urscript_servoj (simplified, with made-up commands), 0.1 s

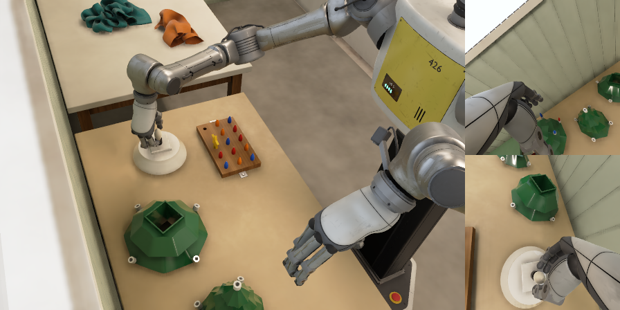R joints 39 42 -28 84 56 -93 -17, 653 -371 101, -33 -34 -88, 62 63 -47, 31, tips 15 26 134, 25 73 135, 6 74 135, -11 44 66. L joints 76 87 -52 113 -98 77 -133, 564 300 441, 0 0 -100, -100 0 0, 104, tips 9 10 133, 25 -112 135, 6 -113 135, -11 -113 131. Torso joints 802. Base. Camera 875 543 1059, -31 -59 -75, -91 41 6
right: servoj([0.6787, 0.7303, -0.4861, 1.4601, 0.9839, -1.6156, -0.3053])
right: rq_move(178)
right: set_thumb([0.015, 0.026, 0.134])
right: set_index([0.025, 0.073, 0.135])
right: set_middle([0.006, 0.074, 0.135])
right: set_ring([-0.011, 0.044, 0.066])
left: servoj([1.3347, 1.5125, -0.9040, 1.9662, -1.7185, 1.3507, -2.3211])
left: rq_move(0)
left: set_thumb([0.009, 0.010, 0.133])
left: set_index([0.025, -0.112, 0.135])
left: set_middle([0.006, -0.113, 0.135])
left: set_ring([-0.011, -0.113, 0.131])
set_torso([0.802])
set_base([0.000, 0.000, 0.0000])

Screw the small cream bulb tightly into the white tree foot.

right: servoj([0.7069, 0.7662, -0.5514, 1.4701, 1.1034, -1.6172, -0.7390])
right: set_thumb([0.015, 0.027, 0.134])
right: set_index([0.026, 0.074, 0.136])
right: set_middle([0.007, 0.074, 0.135])
right: set_ring([-0.011, 0.043, 0.071])
